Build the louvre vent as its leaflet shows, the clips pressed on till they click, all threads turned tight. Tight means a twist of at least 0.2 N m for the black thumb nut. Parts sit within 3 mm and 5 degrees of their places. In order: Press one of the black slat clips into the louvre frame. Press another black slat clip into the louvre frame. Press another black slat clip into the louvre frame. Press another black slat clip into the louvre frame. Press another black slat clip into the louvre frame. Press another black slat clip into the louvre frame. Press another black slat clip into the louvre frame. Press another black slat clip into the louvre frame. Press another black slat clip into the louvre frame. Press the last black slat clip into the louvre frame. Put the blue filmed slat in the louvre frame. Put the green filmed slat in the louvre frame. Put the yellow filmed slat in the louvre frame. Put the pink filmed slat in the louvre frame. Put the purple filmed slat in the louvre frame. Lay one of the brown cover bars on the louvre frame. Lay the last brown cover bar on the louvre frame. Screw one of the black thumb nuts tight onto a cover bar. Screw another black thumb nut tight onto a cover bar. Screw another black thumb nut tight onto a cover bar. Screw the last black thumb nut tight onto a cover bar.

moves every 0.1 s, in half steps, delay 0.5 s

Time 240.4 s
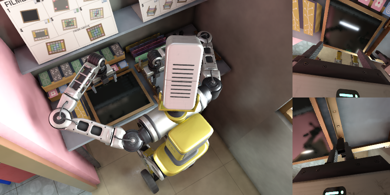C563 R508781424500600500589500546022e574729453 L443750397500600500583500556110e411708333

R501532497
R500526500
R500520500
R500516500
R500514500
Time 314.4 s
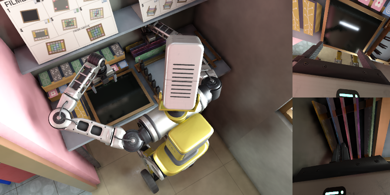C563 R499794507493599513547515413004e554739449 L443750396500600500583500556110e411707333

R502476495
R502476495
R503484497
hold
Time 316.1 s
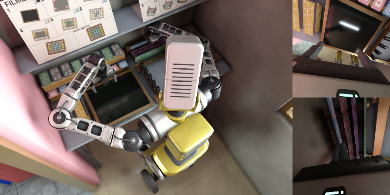C563 R500784504483593533544537418003e574739452 L443750397500600500583500556110e411707333

R545442414474500485500
R545456414469500483500
R545472414466500482500
R549490408470500482500
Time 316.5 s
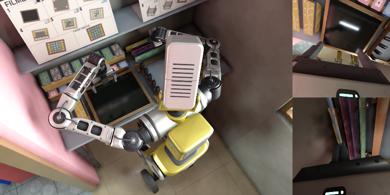C563 R504776497473581552538558429003e588740450 L443750397500600500583500556110e411707333

R554500400476498484500
R554506395477498488500
R554508395478500490500
R555510397480500489500
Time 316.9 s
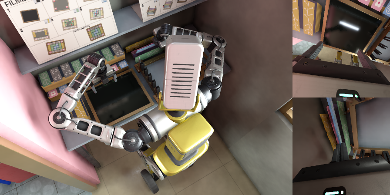C563 R513765479480591537543542420003e593734450 L443750397500600500583500556110e411707333

R555510397480500489500
R554510400480500489500
R549512408483498490500
R536516434488498492500
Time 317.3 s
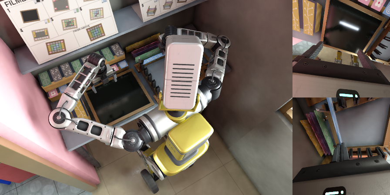C563 R524764459490597520546522414003e598732448 L443750397500600500583500556110e411707333

R522518460491500495500
R509512481
hold
hold
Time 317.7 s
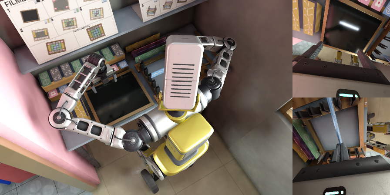C563 R535766437496600507546508412003e605732445 L443750397500600500583500556110e411707333

hold
R500514500
R501526502497498499500
R501532502
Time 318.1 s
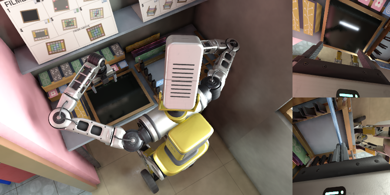C563 R541769427500600501547501412003e608733444 L443750397500600500583500556110e411707333

R500532500500500500500
R500538500
R500542500
R500540500
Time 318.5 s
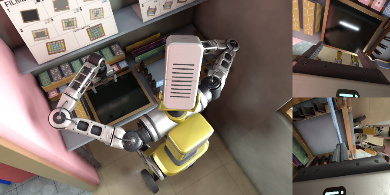C563 R541771427500600500547500412003e609734443 L443750397500600500583500556110e411707333

R500534500
R500528500
R500520500
R500510500
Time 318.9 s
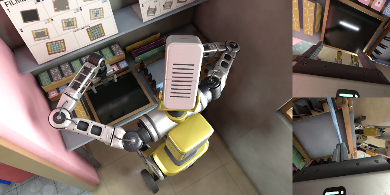C563 R541779427501600500547499412003e610736442 L443750397500600500583500556110e411707333

hold
hold
R500506500500500500516
hold
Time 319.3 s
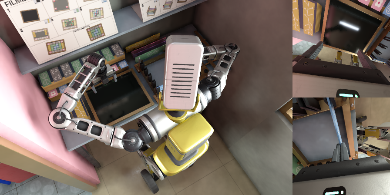C563 R541786427500600500547500412003e611739441 L443750397500600500583500556110e411707333

hold
hold
hold
hold
R500480500
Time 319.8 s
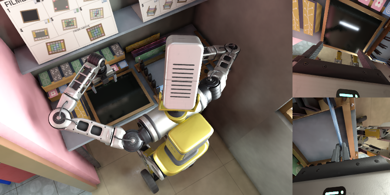C563 R541787427500600500547500412006e611739441 L443750396500600500583500556110e411707333

R499460503e496480506
R490440513
R478436529
R461470550
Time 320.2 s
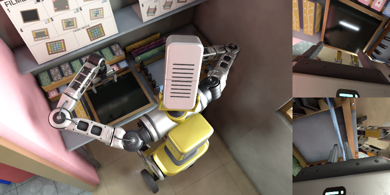C563 R541787427500600500548500412019e611739441 L443750397500600500583500556110e411707333

R448512566
R445538574
R444544577
R442540578
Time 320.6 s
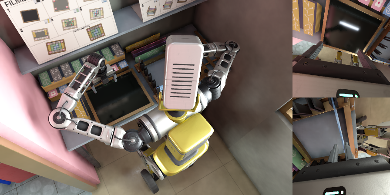C563 R539778429500600500547500412019e610736442 L443750397500600500583500556110e411707333

R441532579
R440524581
R439518584
R437512585
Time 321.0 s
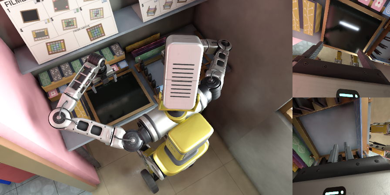C563 R529780443501600499547499412019e601738447 L443750397500600500583500556110e411707333

R437506585
R440504581
R445502574
R460502557
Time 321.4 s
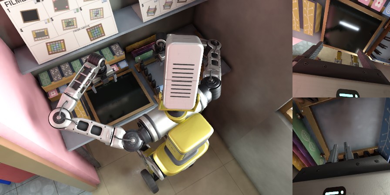C563 R518786458501600499547499412019e588741450 L443750397500600500583500556110e411707333

R473502538
R487500519
hold
hold
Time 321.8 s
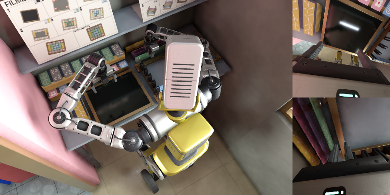C563 R503787477501600499547499412019e572741451 L443750397500600500583500556110e411707333

hold
R510512507
R521522513501502502500
R532530519
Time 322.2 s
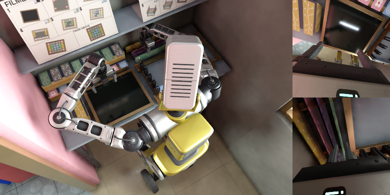C563 R498787484500600499547499412019e562739451 L443750397500600500583500556110e411707333

R537530519
R531528517
R523522512
R514512507
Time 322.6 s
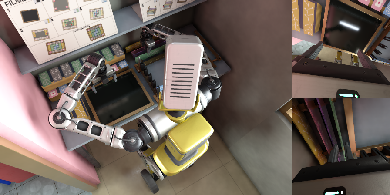C563 R499788485500600500548500412019e562739451 L443750397500600500583500556110e411707333

R505504502
hold
R497500499500500500481
hold
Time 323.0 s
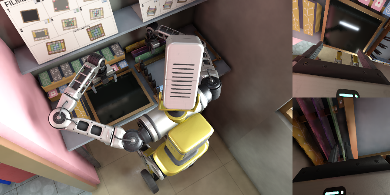C563 R506795489499600500547500412019e568742451 L443750397500600500583500556110e411707333

hold
hold
hold
hold
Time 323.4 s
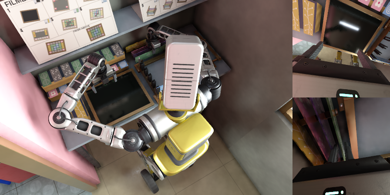C563 R508796489499600500547500412019e569742451 L443750397500600500583500556110e411707333

R500482500
R500466500503500501500
R501460497514500507500
R504466494523500512500
R507472490529500516500
R506474489532500519500
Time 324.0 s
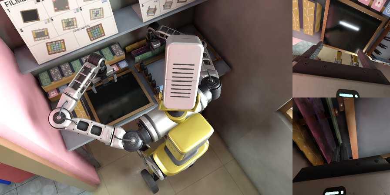C563 R507796489499600500547500412003e569742451 L443750397500600500583500556110e411707333

R504474489532500519500
R506474489532500519500
R506470489534500518500
R508460483531498515500
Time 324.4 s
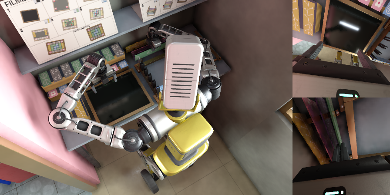C563 R508789488495599509547511412003e575740451 L443750397500600500583500556110e411707333

R513436475511498504500
R518418466489500494500
R525428452474500485500
R533454435468500481500
